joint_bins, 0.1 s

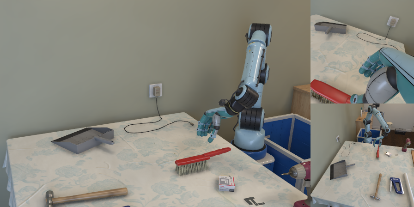R joints -46 -13 31 105 -43 76 157, 672 201 143, 38 2 -93, 7 -100 1, 56, tips 18 19 148, 25 92 149, 5 93 149, -15 93 145, -33 96 130. Camera 1496 1452 815, -39 -86 -33, -91 41 1

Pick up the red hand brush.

128 130 130 127 127 126 134 125 128 128 128 128 128 128 128 128 128 128 128 128 128 128 128
